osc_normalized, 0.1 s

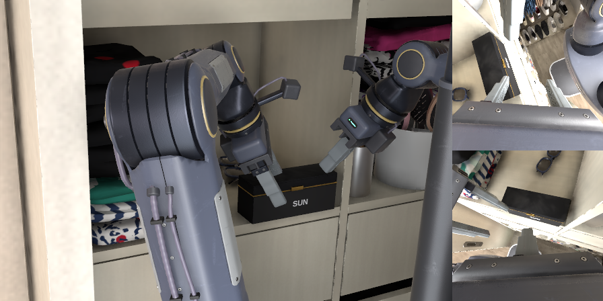R 336 -116 116, 51 30 -81, 38 -92 -10, 0. L 347 -22 92, 2 -52 -86, -87 41 -27, 70. Camera -461 474 460, 85 -43 -32, -44 -90 3

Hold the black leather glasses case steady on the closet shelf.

[0.005, 0.036, -0.026, 0.014, -0.062, 0.023, 1.00, 0.053, 0.010, -0.001, -0.064, 0.048, 0.079, -0.27]
